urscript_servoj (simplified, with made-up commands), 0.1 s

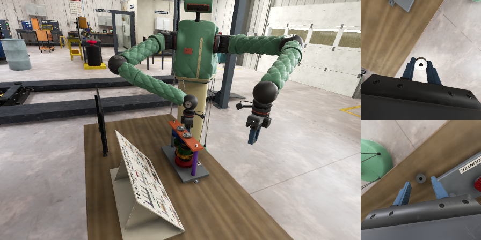R joints 77 23 -104 100 -107 74 -19, 685 49 809, 0 0 -100, 98 18 0, 52. L joints 98 38 -117 70 -76 72 -96, 969 354 986, 0 0 -100, -82 57 0, 29. Torso joints 751. Base. Camera 1712 136 1395, -89 -12 -43, -16 99 6
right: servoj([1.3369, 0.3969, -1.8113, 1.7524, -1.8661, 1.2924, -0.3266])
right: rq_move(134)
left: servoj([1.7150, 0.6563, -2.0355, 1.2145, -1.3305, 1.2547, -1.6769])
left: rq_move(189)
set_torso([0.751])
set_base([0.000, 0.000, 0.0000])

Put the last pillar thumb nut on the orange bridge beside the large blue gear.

right: servoj([1.3367, 0.3995, -1.8114, 1.7547, -1.8673, 1.2915, -0.3264])
left: servoj([1.7153, 0.6549, -2.0352, 1.2144, -1.3304, 1.2556, -1.6754])
left: rq_move(217)
